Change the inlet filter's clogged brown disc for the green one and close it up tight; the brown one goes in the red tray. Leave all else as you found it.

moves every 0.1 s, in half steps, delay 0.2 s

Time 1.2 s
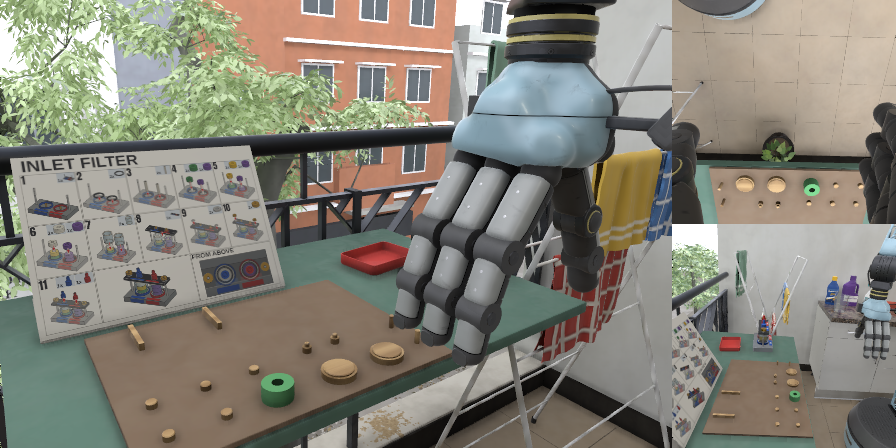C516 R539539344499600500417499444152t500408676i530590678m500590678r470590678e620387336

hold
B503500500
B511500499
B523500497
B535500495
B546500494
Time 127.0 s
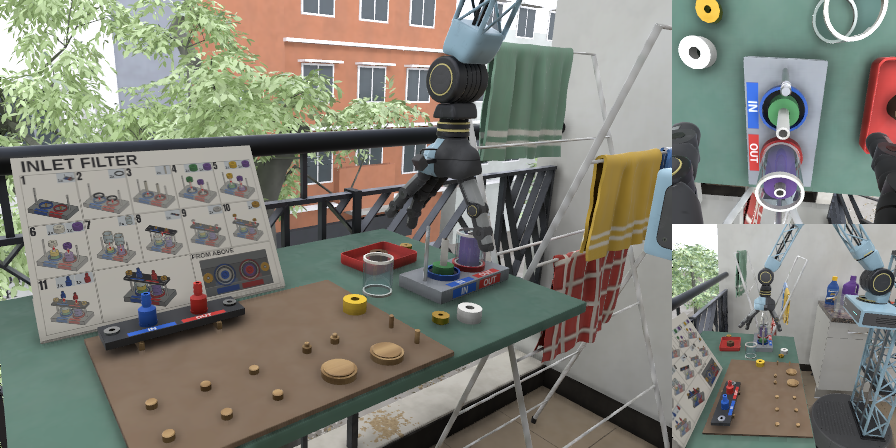C516 R555566483500600500438500579152t500408676i530625657m500590678r470621661e590398434

R499436498t500510500m500490500
R497430497t500510499m500490499
R486440490t500509499m500490499
R472458481t500507499m500490499
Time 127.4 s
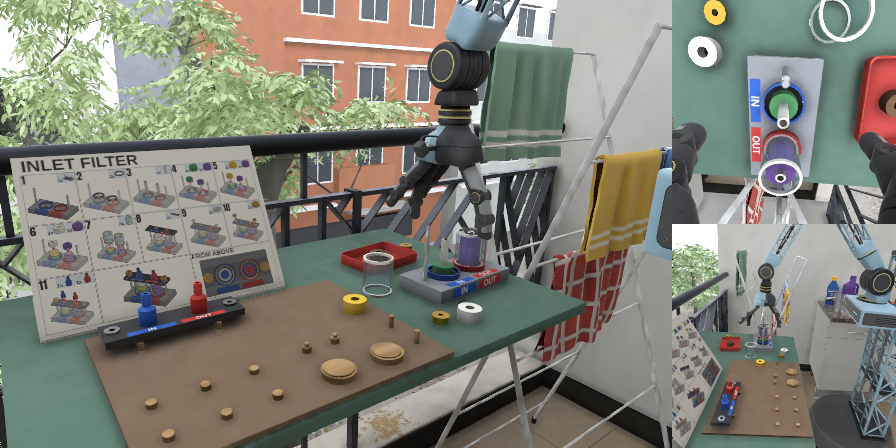C516 R555559483500600500438500579143t500416677i530624657m500582679r470620661e593393430

R455484468t500506500m500489500
R439502459t500506500m500489500
R428516449t500507500m500488501
R421520443t500508499m500488500
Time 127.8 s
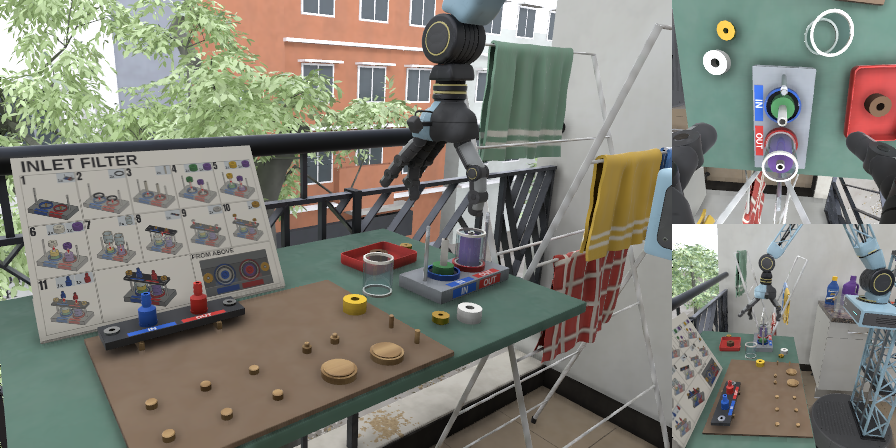C516 R550549479500600500438500579121t500425676i530625657m500569678r470620661e594389423

R423520443t500508499m500488500
R430520450t500508500m500488500
R438528456t500509500m500489500
R445544460t500509500m500488500
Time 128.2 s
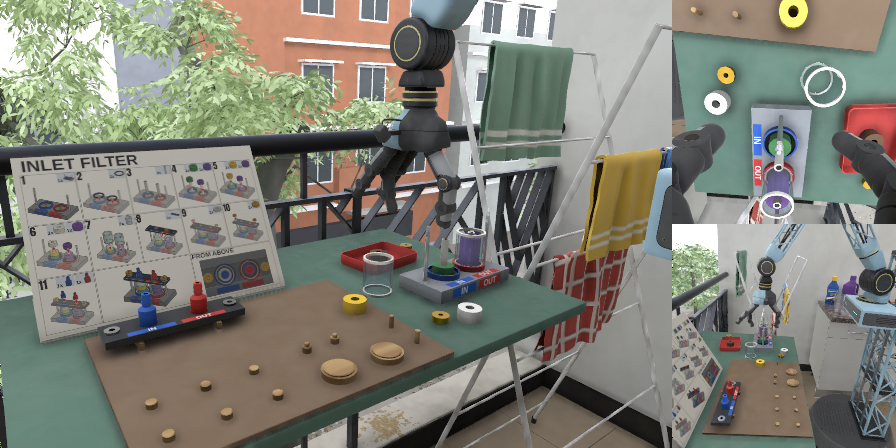C516 R535553469500600500438500579098t500433676i530625657m500555678r470620661e584391420

R441556459t500510500m500488500
R438562456t500510500m500495500
R440562455t500510500m500495500
R447558461t500510500
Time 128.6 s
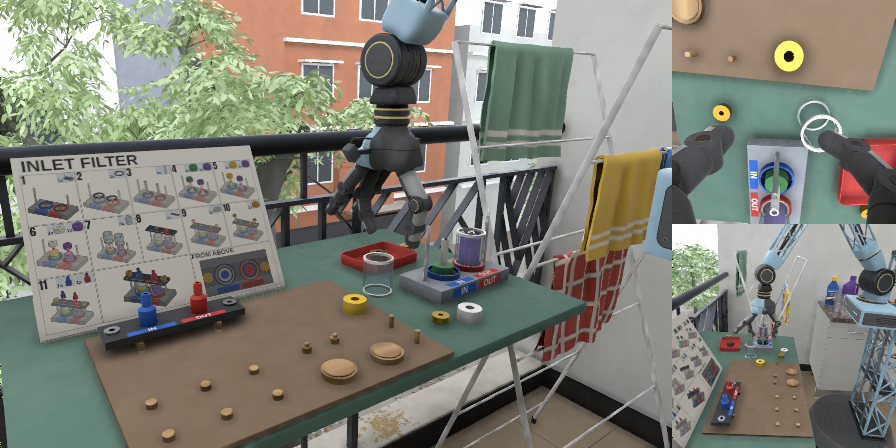C516 R523561460500600500439500579076t500442676i530625657m500541678r470620661e574397418

R462556474t500511500
R478556483t500507500m500499500
R490548493t500503500i500499501m500493499r500504497
R495536496t500501500i500501500m500499500r500505496
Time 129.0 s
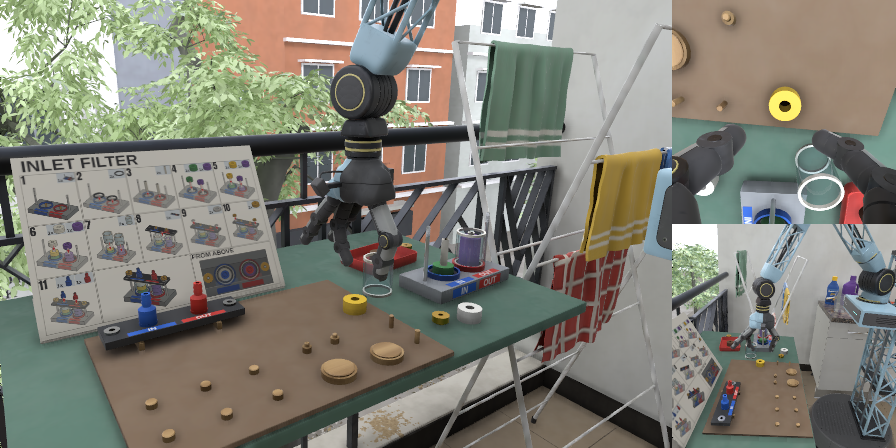C516 R512573452501600500438501579060t500453676i530625657m500537678r470620661e562406417

R499520498t500504500m500501500
Ri500499500m500498500r500502498
Rt500508499i500496504m500489498r500498502
Rt500502500i500501499m500501500r500501499
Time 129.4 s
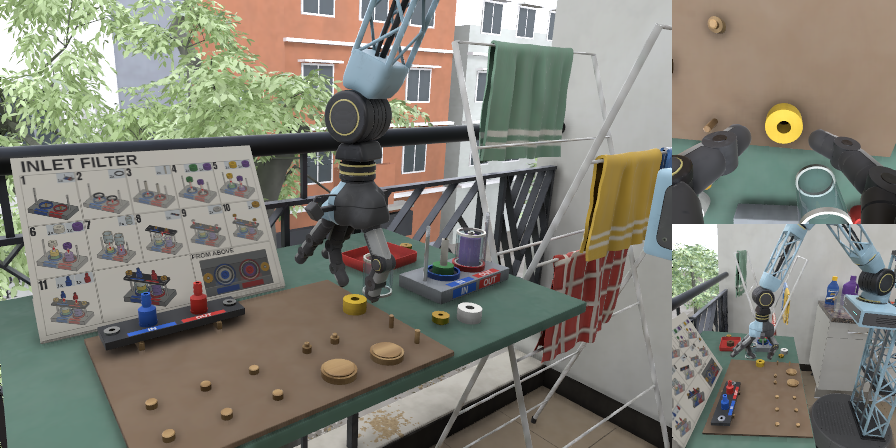C516 R510581451500600500438500579054t500457676i530625656m500534678r470624658e557411419

Rt500501500i500504496r500503497
R500510500i500503497r500503497
R500528500r500503497
R500540500
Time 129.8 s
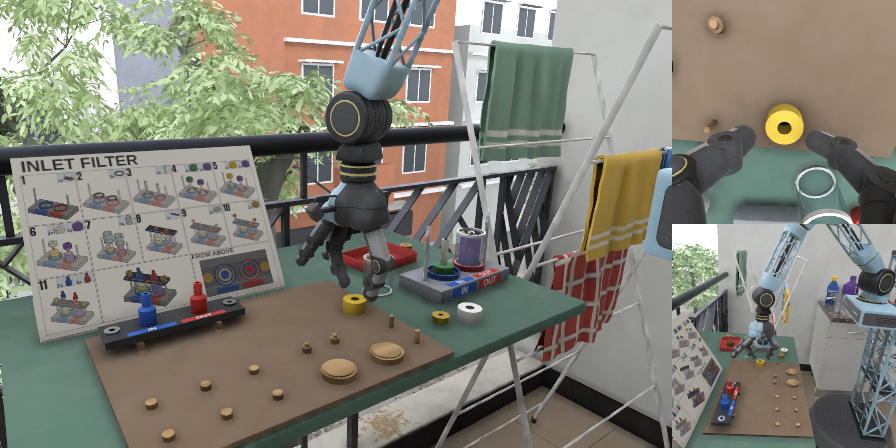C516 R510581451500600500438500579048t500462676i530623658m500532678r470622659e557411419

R500538500
R502524501
hold
hold
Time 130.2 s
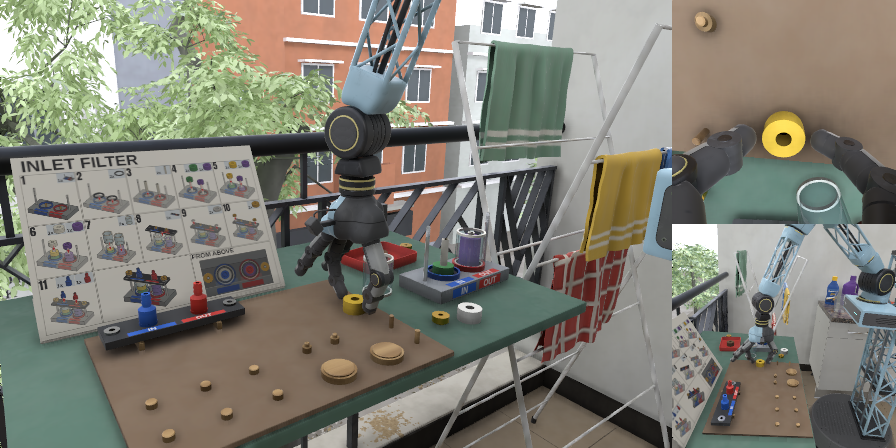C516 R510588451500600500438500579051t500462676i530624657m500536678r470622659e555416421

R500500500
hold
hold
hold
Rt500503500m500497500r500503497
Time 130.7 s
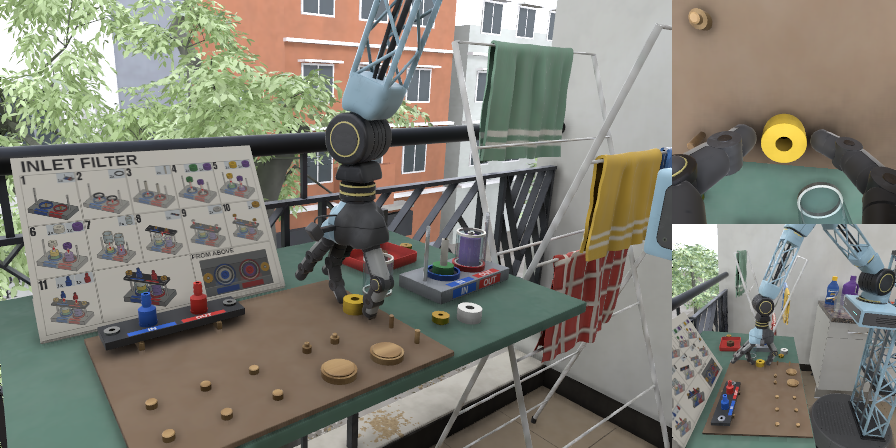C516 R510589451500600500438500579051t500462676i530624657m500536678r470622659e554417422

Rt500507500m500494500
Rt500510500m500490500
Rt500502500m500497500r500503497
Rt500506499i500496504m500492498r500501499
Rt500509498i500493506m500486496r500497502
Rt500511497i500493506m500483495r500493505
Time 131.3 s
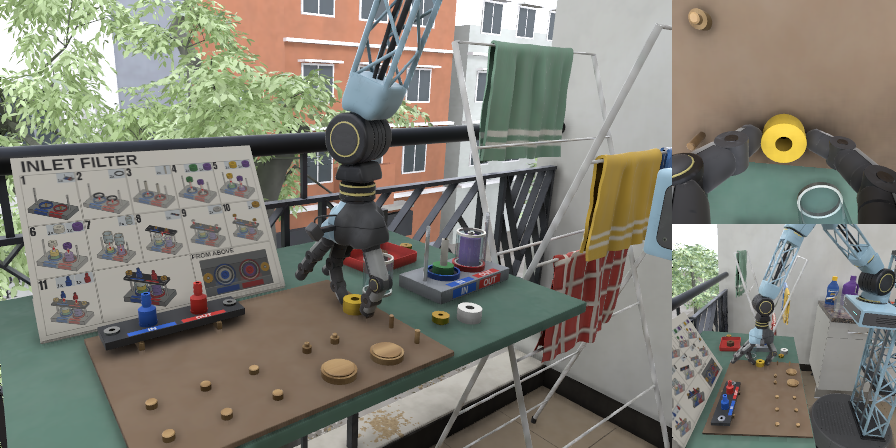C516 R510589451500600500438500579039t500468676i530624657m500530678r470621660e554417422

Ri500492506r500492506
R500486500t500512496i500492506m500483495r500495504
R500462500t500512497i500492506r500499501
R503442503i500492505r500500499
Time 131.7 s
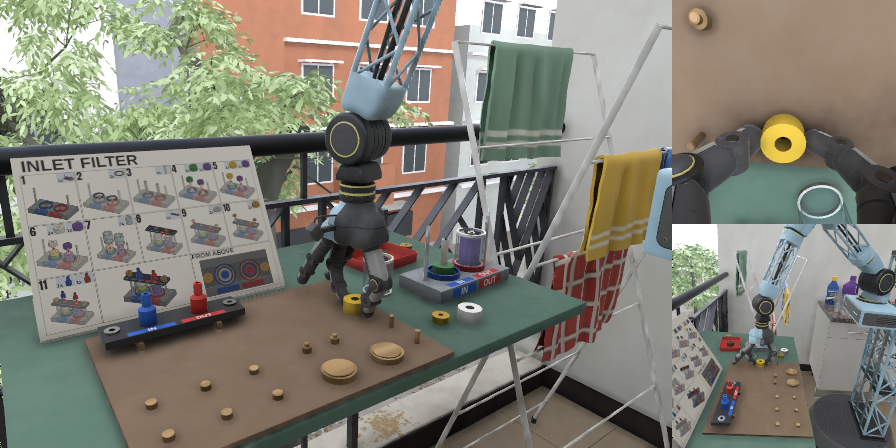C516 R510589451500600500438500579036t500469676i530617663m500528677r470611668e554417422

R510436507i500492505
R526436518i500492505r500499500
R547436533i500492505
R566434545
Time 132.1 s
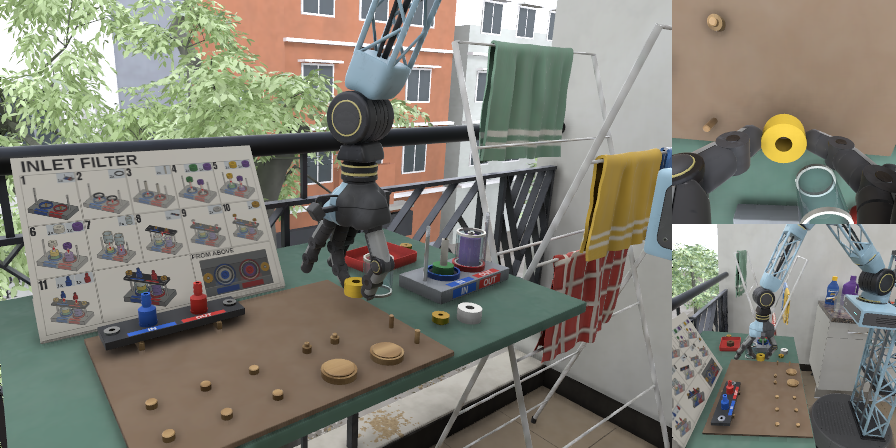C516 R511580452500600500438500579035t500469675i530607670m500528677r470606672e559410419

R574432554
R574432554
R574434554
R574438554
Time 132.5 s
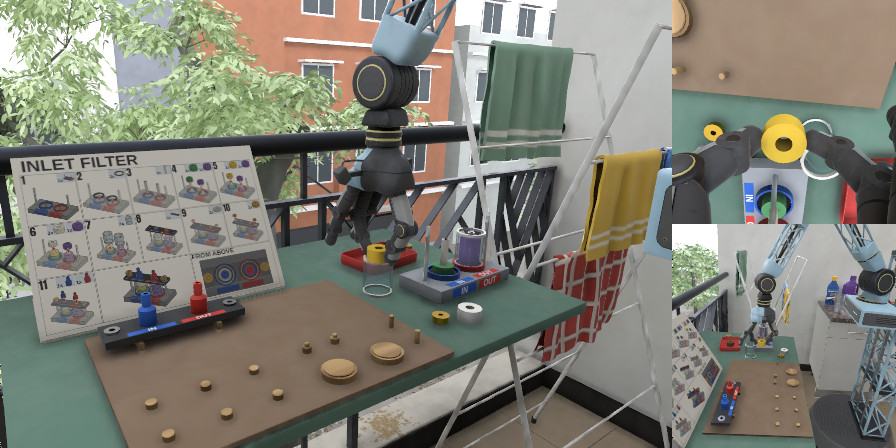C516 R523566460499600500438499579035t500469676i530600675m500528677r470602674e571400420

R574444554
R574452552
R574456552
R569468548
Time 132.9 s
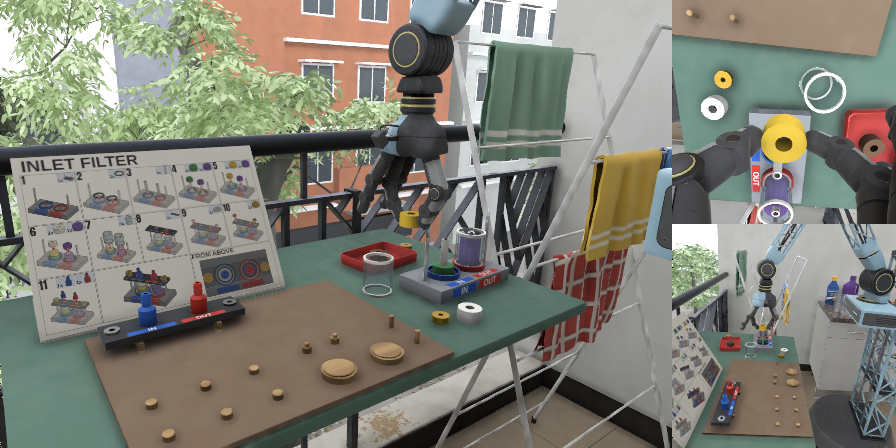C516 R538554471499600500438499579035t500469676i530600675m500528677r470602674e586391421

R558486543
R543510532
R525526520
R514526508
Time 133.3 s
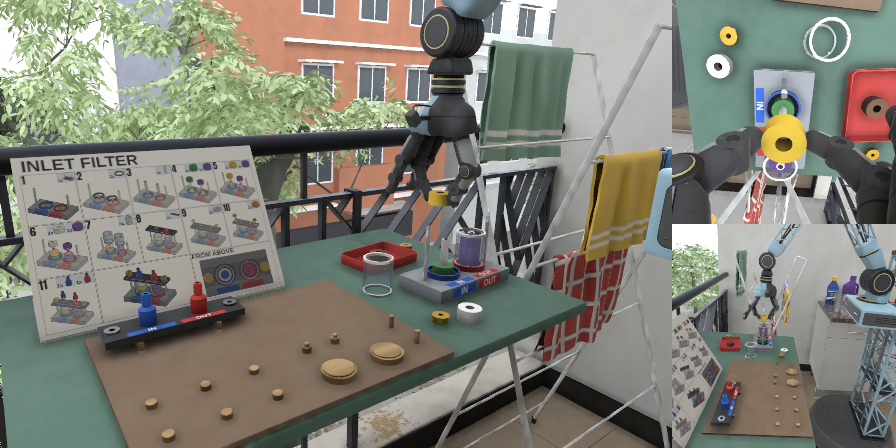C516 R551547480499600500438500579035t500469676i530600675m500528677r470602674e596387423

R504514501
hold
R500500500
hold
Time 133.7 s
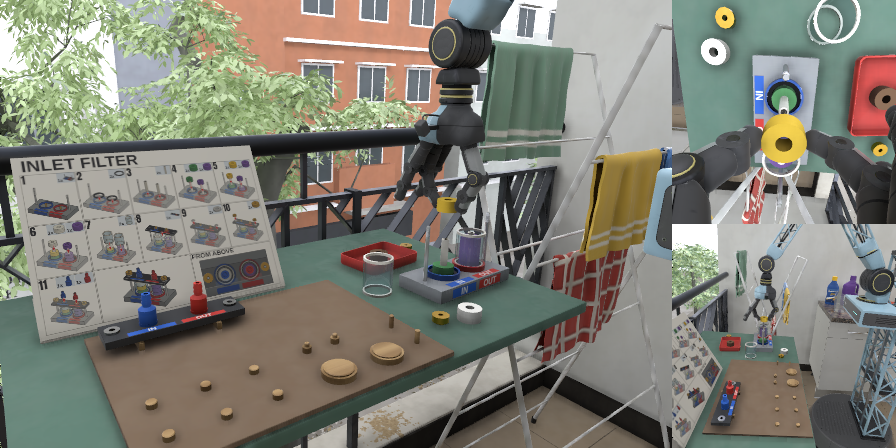C516 R555551483500600500438500579035t500469676i530600675m500528677r470602674e596390427

R500502500
R500516500
R500534500
R500550500
R500554500
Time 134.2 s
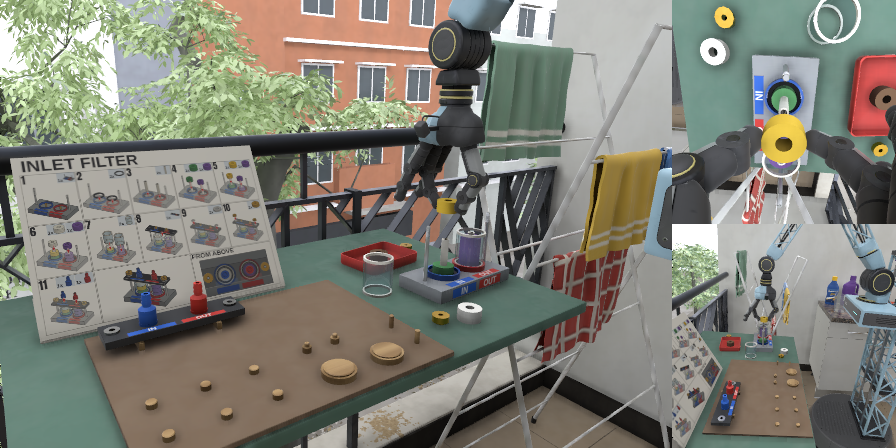C516 R555552483500600500438500579035t500469676i530600675m500528677r470602674e595390427

R501546498
R502532501
R502516501
hold
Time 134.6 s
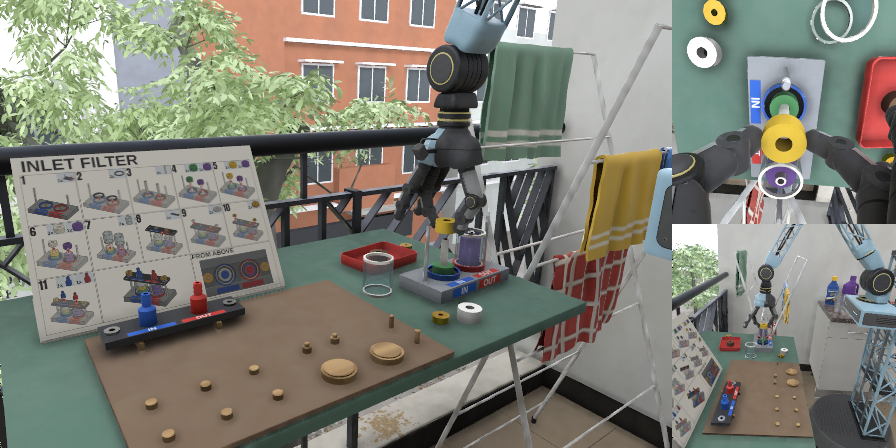C516 R555563483500600500438500579035t500469676i530600675m500528677r470602674e591396433

hold
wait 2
R498502499
hold
R500504500
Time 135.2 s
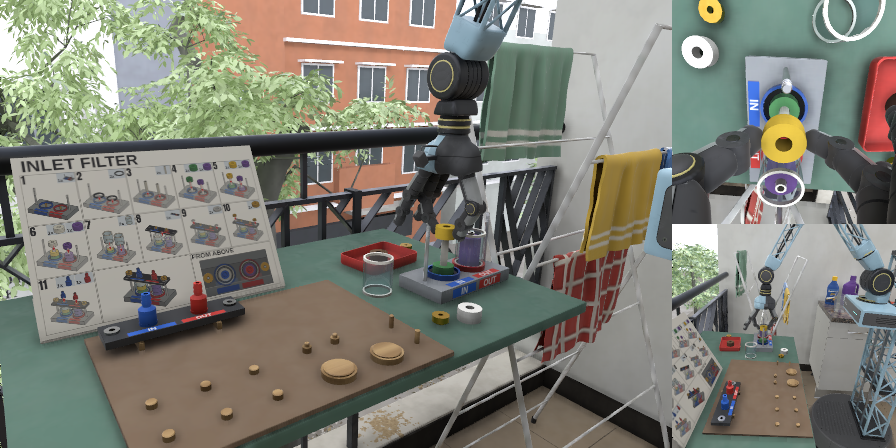C516 R555565483500600500438500579035t500469676i530600675m500528677r470602674e591397434

R500504500
R500506500
R500506500
R500508500
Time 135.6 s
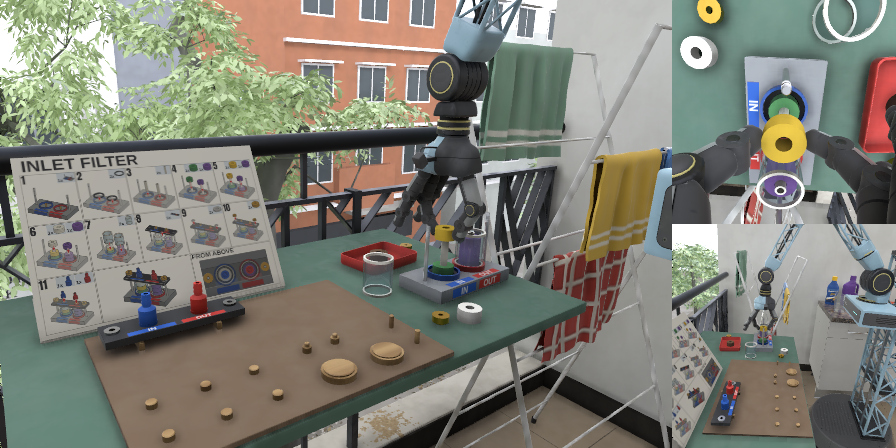C516 R555565483500600500438500579035t500469676i530600675m500528677r470602674e590397434

R502508499
hold
R500500500
hold
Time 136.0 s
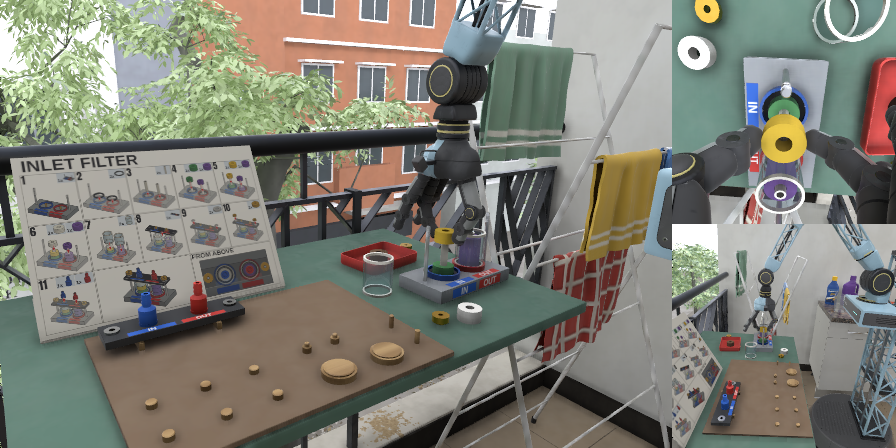C516 R555567483500600500438500579035t500469676i530600675m500528677r470602674e590398435

hold
R500518500
R500534500
R500546500
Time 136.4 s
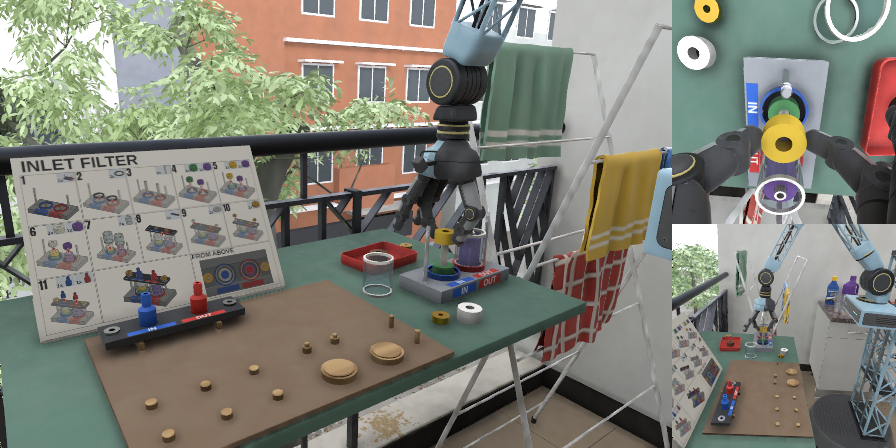C516 R555567483500600500438500579035t500469676i530600675m500528677r470602674e590398435

R500546500
R502538501
R502528501
R500514500
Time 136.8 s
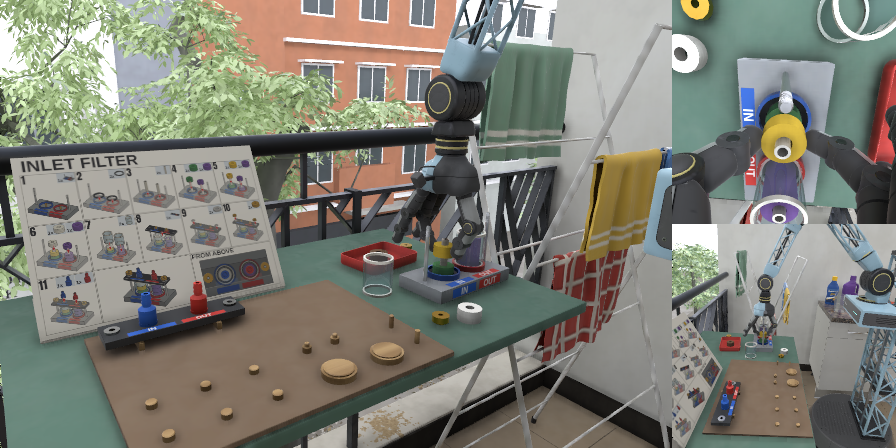C516 R555575483500600500438500579035t500469676i530600675m500528677r470602674e586403439

R501504498
hold
hold
hold
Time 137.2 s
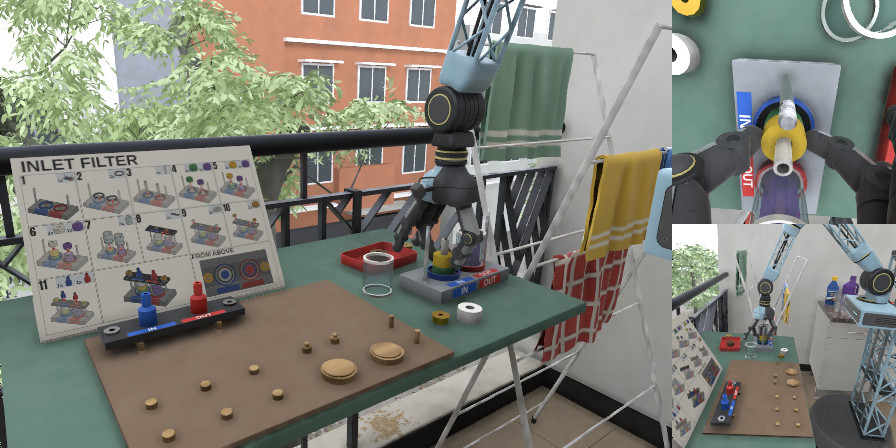C516 R555579483500600500438500579035t500469676i530600675m500528677r470602674e585406441

Rt500506499m500491498r500503498
Rt500499500m500499500r500501500
Rm500501500
hold
Rt500499500m500501500
Ri500502499m500501500
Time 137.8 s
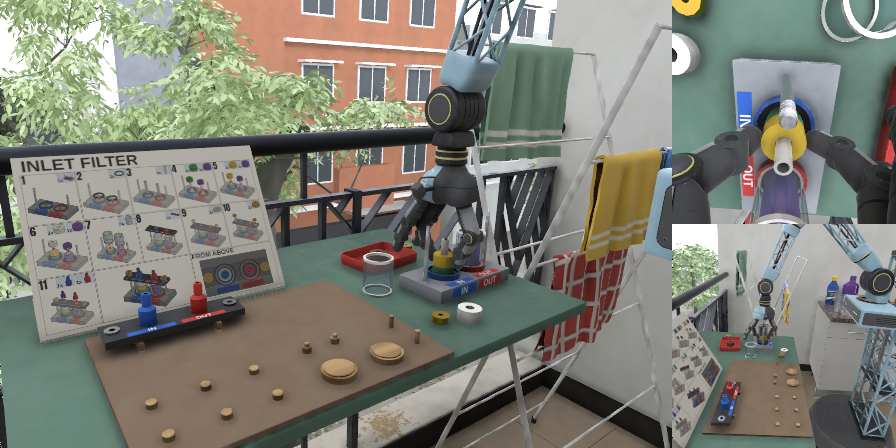C516 R555579483500600500438500579039t500468676i530600675m500530678r470602674e585406441

Rt500495500i500506497m500505500r500505497
Rt500493500i500514491m500507500r500513491
Rt500495500i500517488m500505500r500511493
Ri500514490r500514489
Ri500512491
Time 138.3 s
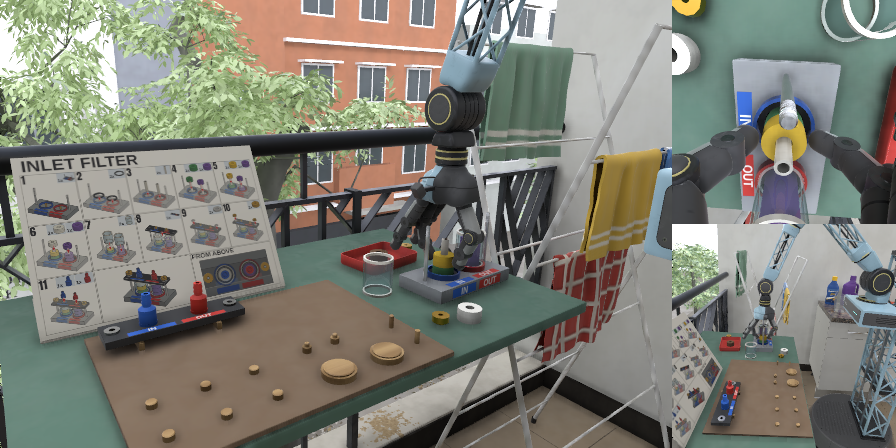C516 R555579483500600500438500579049t500463676i530608670m500535678r470609669e585406441

Ri500508493r500509492
R500488500r500507494
R500464500i500504497
R500436500i500503497
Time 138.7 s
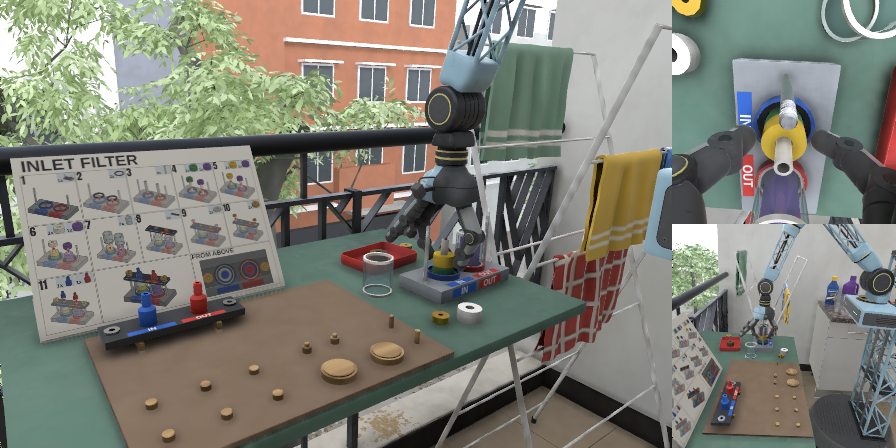C516 R555579483500600500438500579051t500462676i530621660m500536678r470621660e585406441

R500416500i500505496
R502418492500496500500i500502498
R504432480498490499500
R505448464498484499500
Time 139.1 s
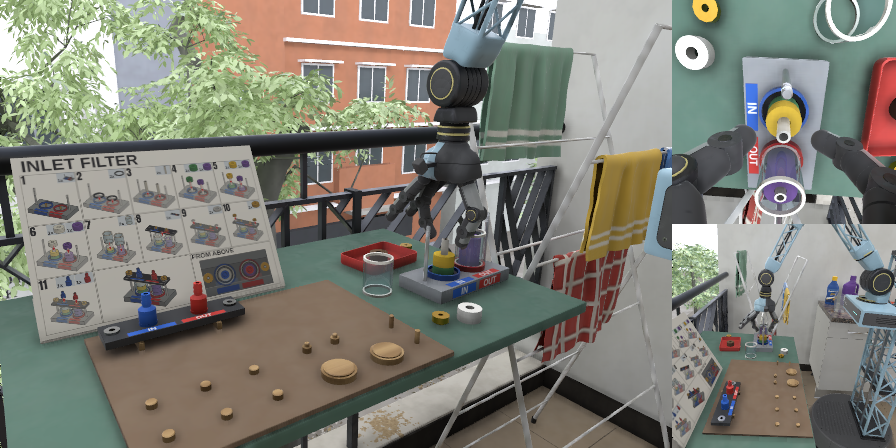C516 R555565483500600501438499579051t500462676i530624657m500536678r470625657e589399435

R507458448498476499500
R509472434500472500500
R511486430500470500500
R509506428498468499500
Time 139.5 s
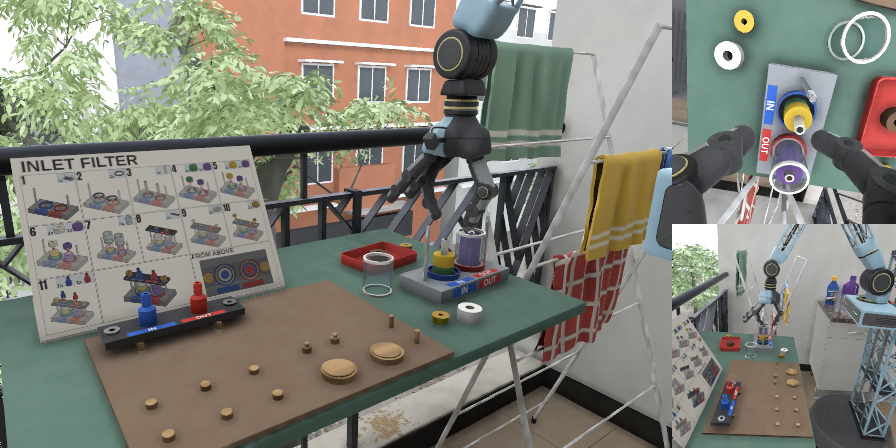C516 R556555475500600500428500570051t500462676i530625657m500536678r470625657e596390427

R509526428498468499500
R511540428498468499500
R511546430500470500500
R509550442500474500500
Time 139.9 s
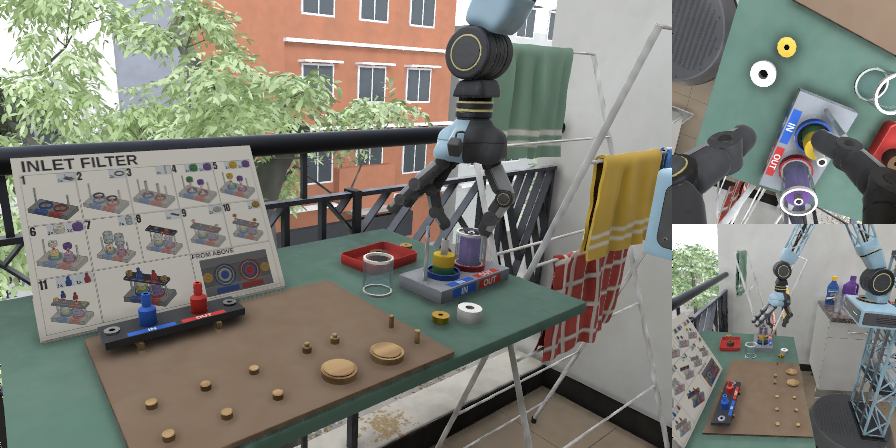C516 R558557460500600500415499552051t500462676i530625657m500536678r470625657e598386422

R506560458500482500500
R503572478498490499500
R502580492
R501574498500500500500
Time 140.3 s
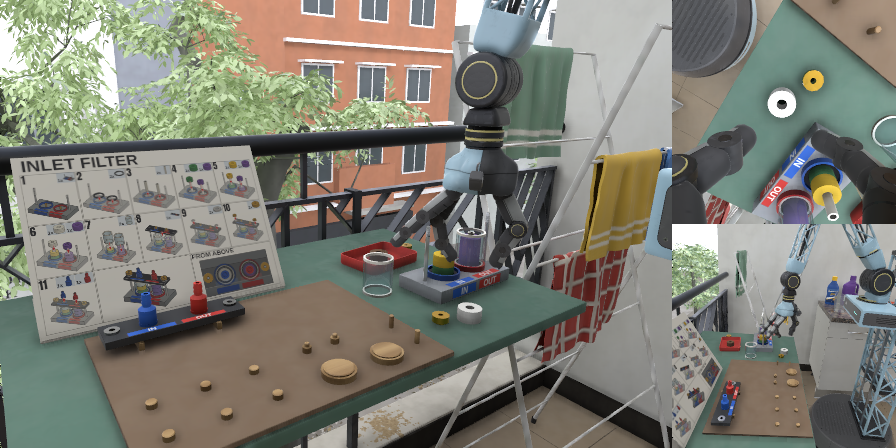C516 R560569450500600500407500538051t500462676i530625657m500536678r470625657e592389423

R501558498
R500536500
hold
hold
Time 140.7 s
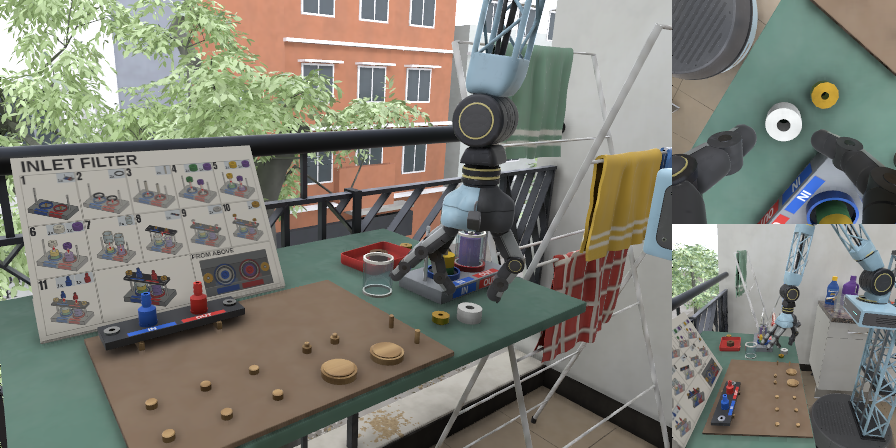C516 R560582449500600500407500537051t500462676i530625657m500536678r470625657e582400431

hold
hold
R500518500
R502536499
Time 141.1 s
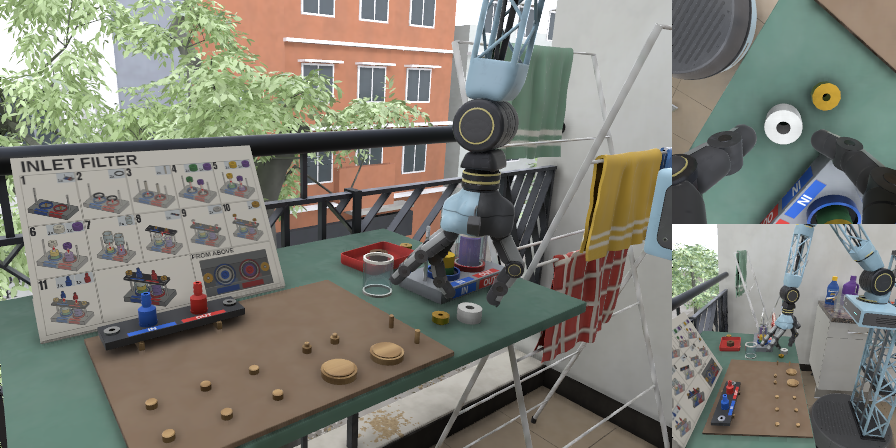C516 R560583449500600500407500537051t500462676i530625657m500536678r470625657e580401432

R502542499
R502534501
R502518501
hold
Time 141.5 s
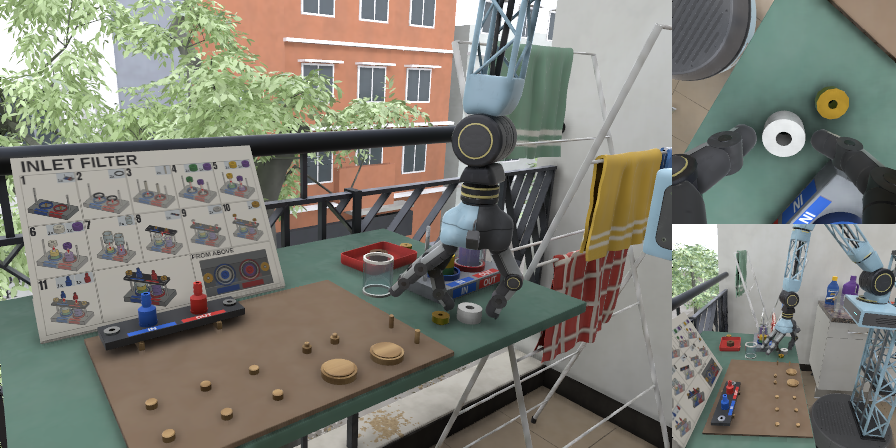C516 R560590449500600500407500537051t500462676i530625657m500536678r470625657e577406435

hold
R501500498
hold
hold
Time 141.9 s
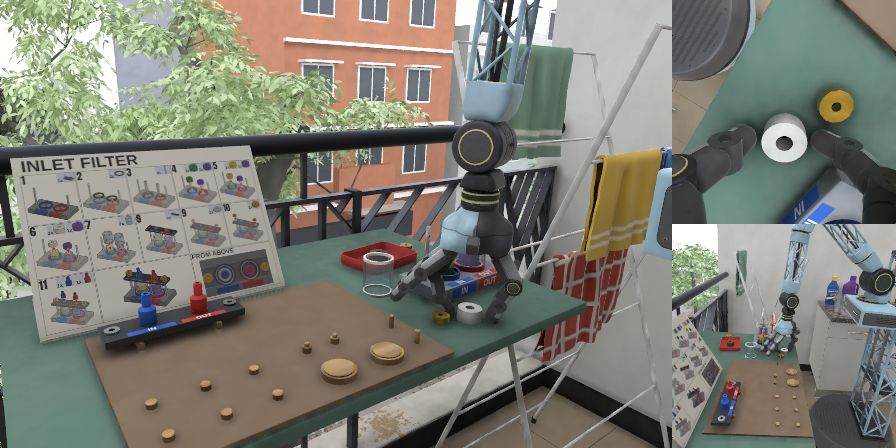C516 R560591449500600500407500537051t500462676i530625657m500536678r470625657e575408436

Rt500502500m500499500
Rt500505500m500495500
Rt500509500m500492500
Rt500505500m500490500
Rt500505500m500496500
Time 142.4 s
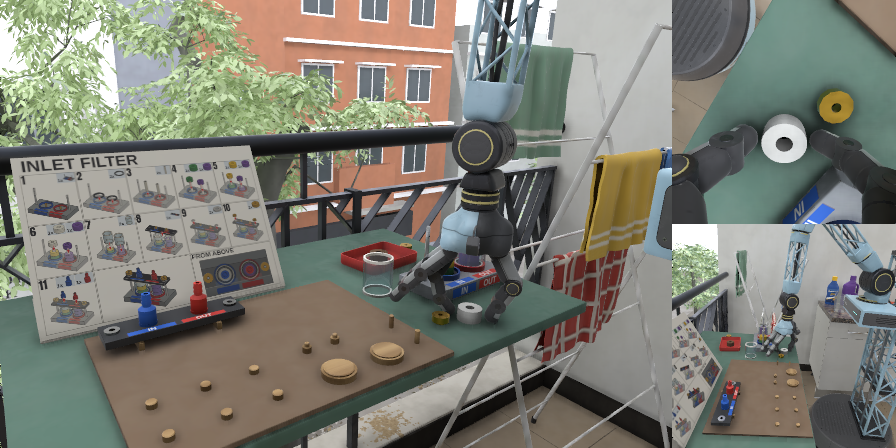C516 R560591449500600500407500537047t500464676i530625657m500534678r470625657e575408436

Rt500501500m500499500
Rt500506499i500497502m500493498r500497503
Rt500510497i500493506m500486496r500493506
R500496500t500512496i500493506m500482494
R499476502i500492506r500492506
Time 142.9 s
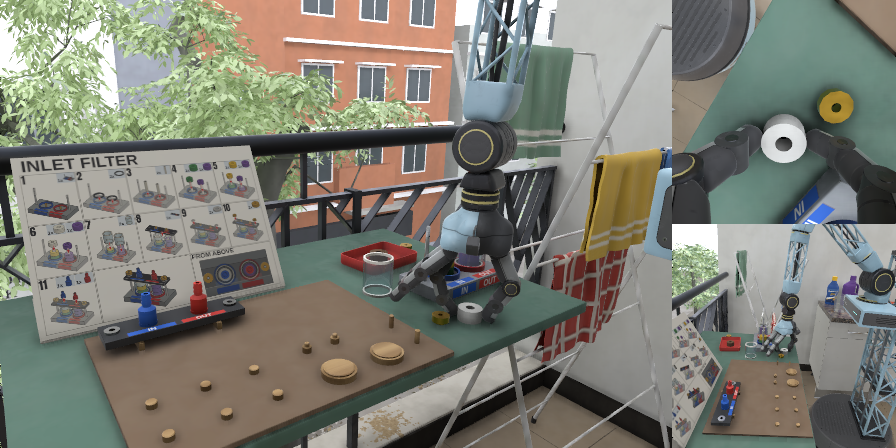C516 R560591449500600500407500537038t500468676i530624657m500529678r470625657e575408436

R500448500t500512497i500492506m500482495r500492506
R500416500i500492506r500492506
R500398500i500492505r500492505
R500390500i500492505m500482494r500492505
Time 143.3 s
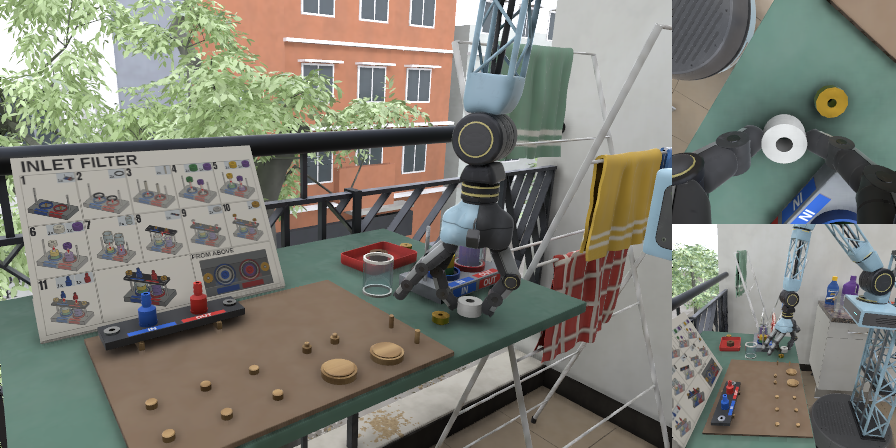C516 R560587449500600500407500537036t500470675i530615665m500528678r470615664e578404433

R500394500i500492505r500492505
R498408506498502499500i500492505r500492505
R497426518498508499500i500492504r500492504
R494448540498518499500
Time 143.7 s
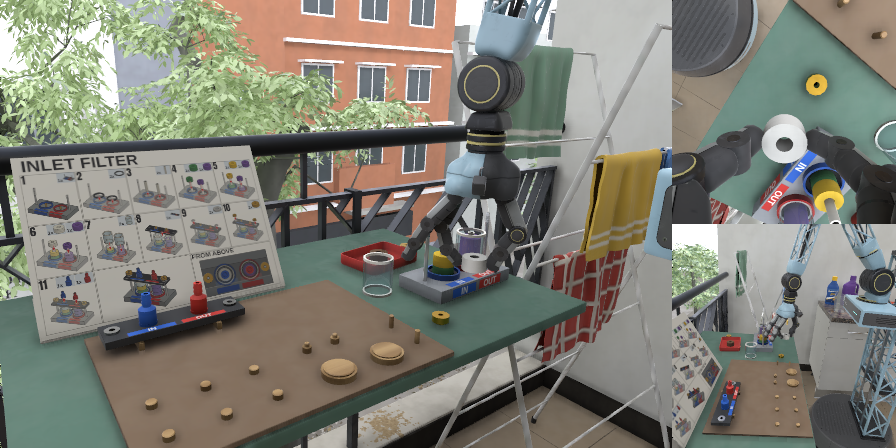C516 R560565449500600501407499537035t500470676i530605671m500529678r470606671e593388422

R490464560500526500500
R489472578500534500500i500496502r500496502
R487472586500538500500
R488472588500538500500
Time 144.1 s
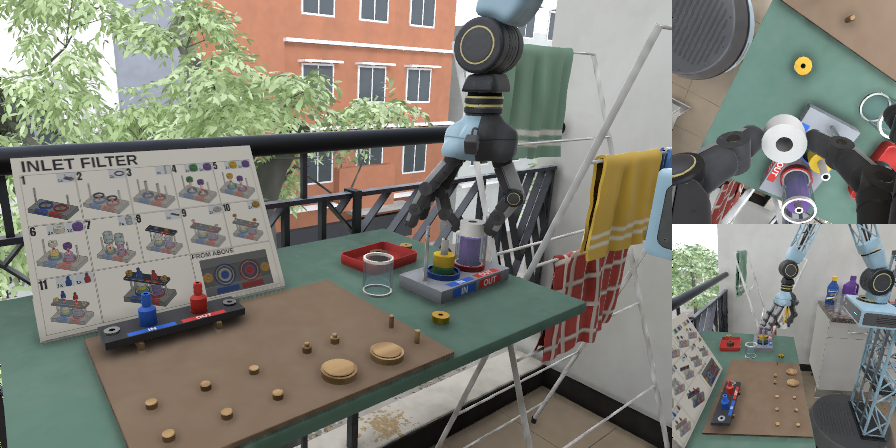C516 R559553456500600500412499547035t500470676i530597675m500528678r470598675e600383417

R487474586500536500500
R490486576500532500500
R492500562501528498500
R494518542501518498500
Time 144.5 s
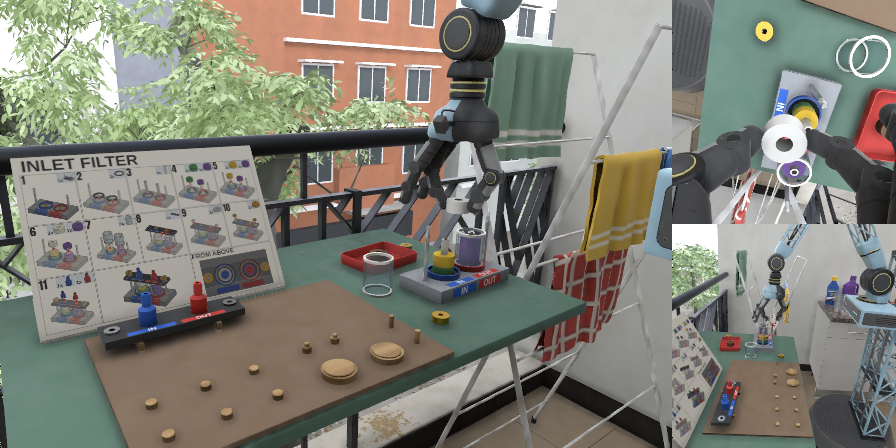C516 R556548473500600500427500568035t500470676i530594677m500528678r470595677e600385421

R495526524502510501500
R499522510
R501508502502502501500
hold
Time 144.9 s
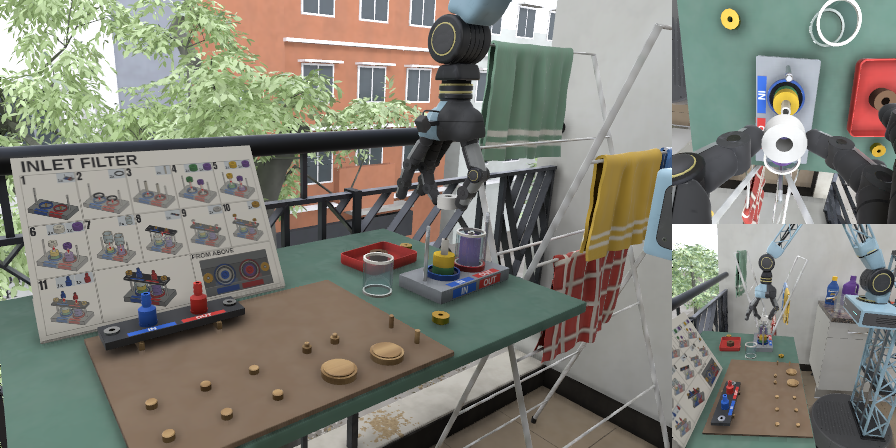C516 R555550483500600499437501578035t500470676i530594677m500528678r470595677e597389426

hold
hold
R500518500
R501534498
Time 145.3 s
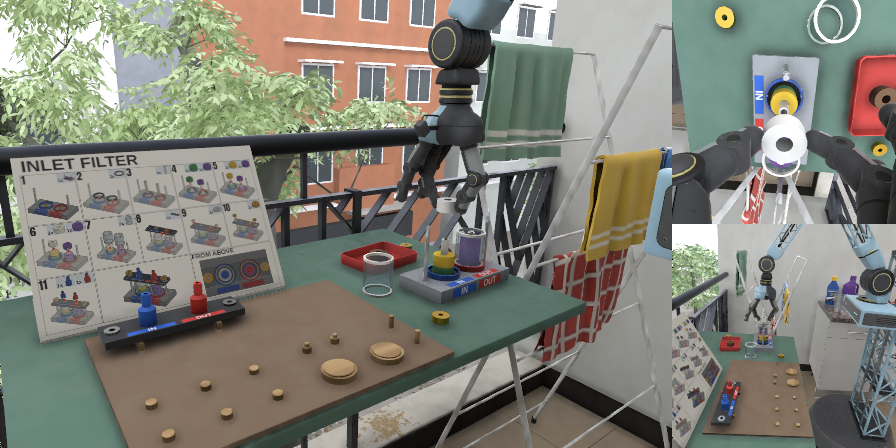C516 R555551483500600500438500579035t500470676i530594677m500528678r470595677e596390427

R501552498
R500552500
R500546500
R500532500
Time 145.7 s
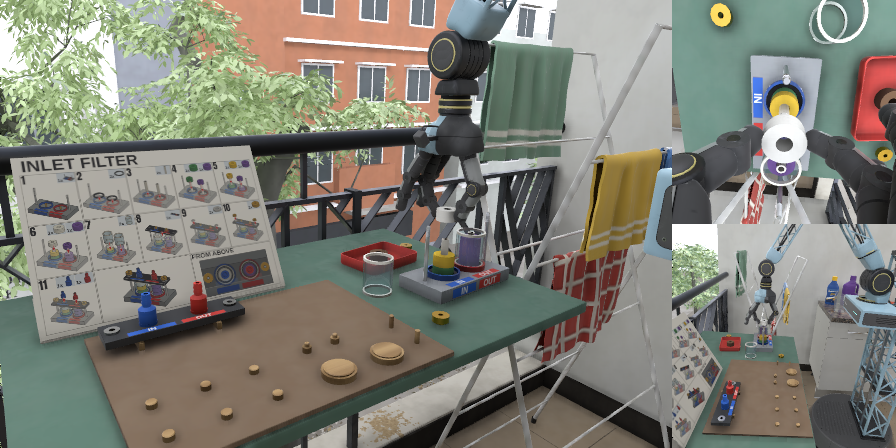C516 R555557483500600500438500579035t500470676i530594677m500528678r470595677e594393430

R501516498
hold
R500500500
hold
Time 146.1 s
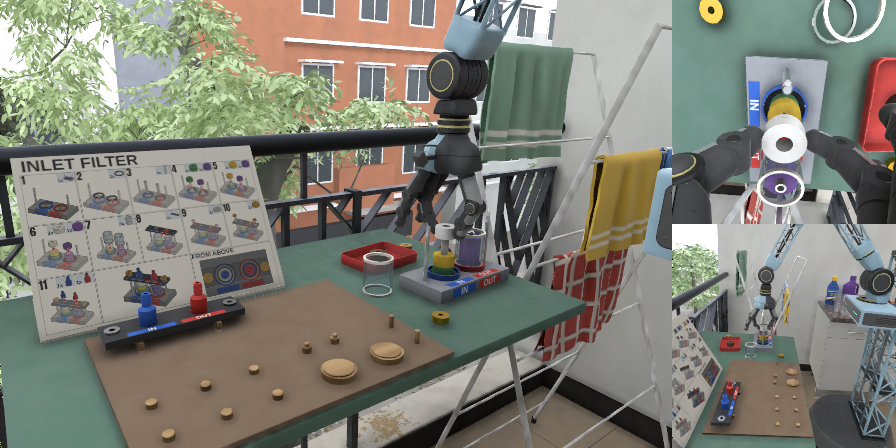C516 R555565483500600500438500579035t500470676i530594677m500528678r470595677e591397434

hold
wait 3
R500502500
R500504500
R500504500
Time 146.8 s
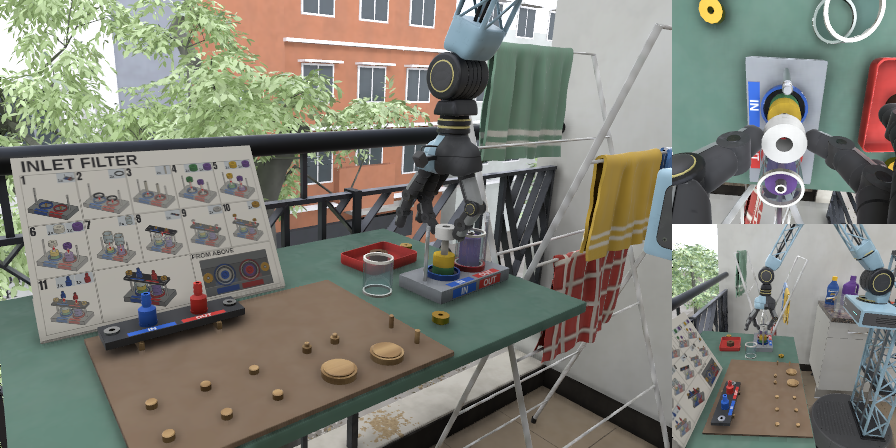C516 R555565483500600500438500579035t500470676i530594677m500528678r470595677e591397434

R500504500
R500506500
R500508500
R500510500
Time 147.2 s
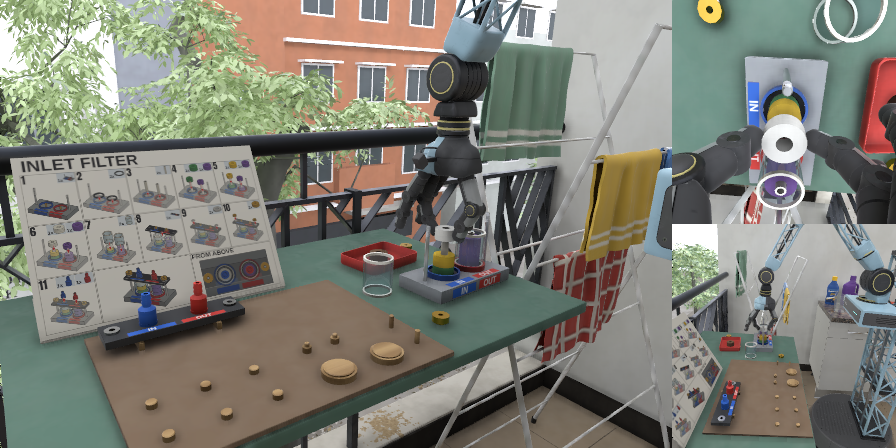C516 R555565483500600500438500579035t500470676i530594677m500528678r470595677e591397434

hold
hold
hold
R502514501
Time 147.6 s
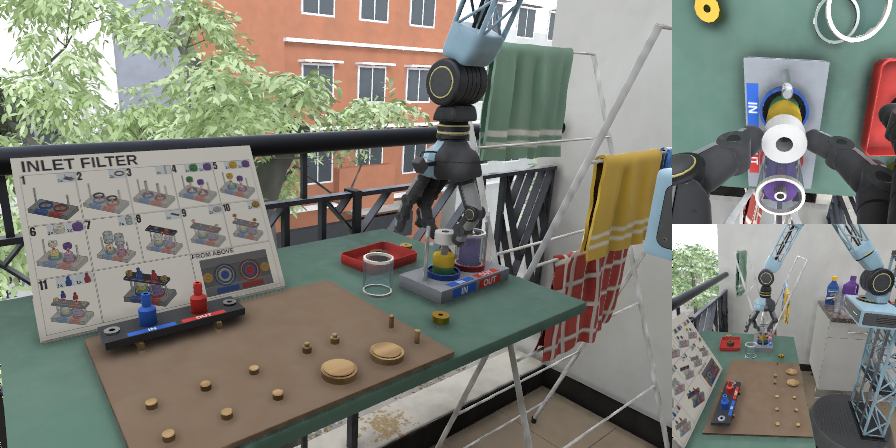C516 R555567483500600500438500579035t500470676i530594677m500528678r470595677e590398435

R500528500
R500534500
R500526500
hold
R500504500
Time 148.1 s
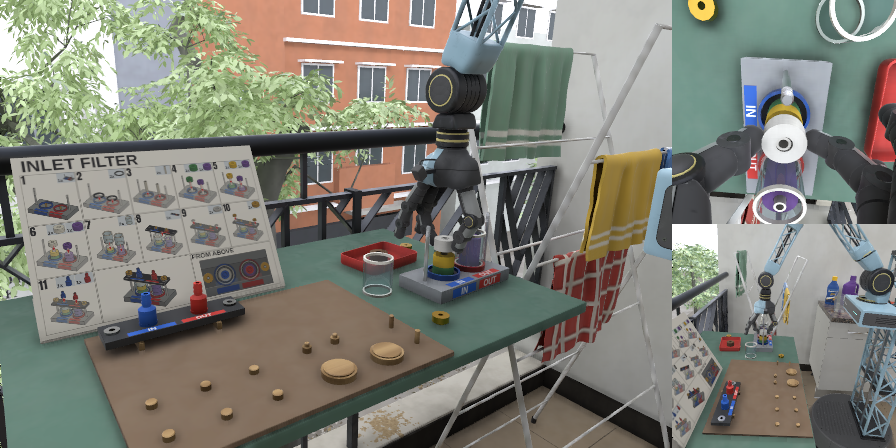C516 R555571483500600500438500579035t500470676i530594677m500528678r470595677e588401438

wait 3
Rt500508498m500486496
Rt500503499m500495499
Rt500499500m500501500
hold
Rt500499500m500501500
